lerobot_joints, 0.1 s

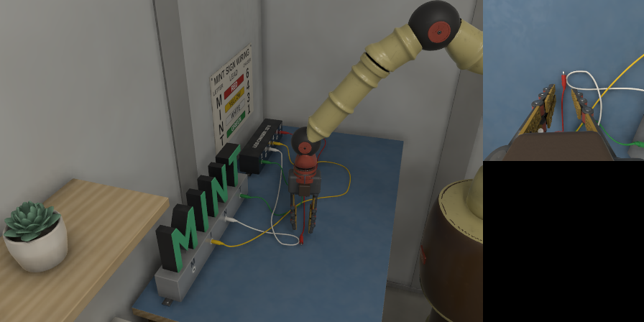R joints -1 17 32 95 5 36 -95, 575 26 52, 0 5 -100, 100 3 0, 36. Torso joints 259. Base. Camera 571 1056 909, 15 -84 -52, -99 -15 -4
{"j1.pos": -1.2, "j2.pos": 16.9, "j3.pos": 31.9, "j4.pos": 94.8, "j5.pos": 5.1, "j6.pos": 36.1, "j7.pos": -94.6, "grip.pos": 27, "t1.pos": 259.0, "forward.pos": 0.0, "left.pos": 0.0, "turn_left.pos": 0.0}

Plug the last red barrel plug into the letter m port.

{"j1.pos": -1.5, "j2.pos": 17.8, "j3.pos": 32.4, "j4.pos": 94.7, "j5.pos": 0.4, "j6.pos": 34.7, "j7.pos": -90.1, "grip.pos": 19, "t1.pos": 259.0, "forward.pos": -0.1, "left.pos": 0.0, "turn_left.pos": 0.0}
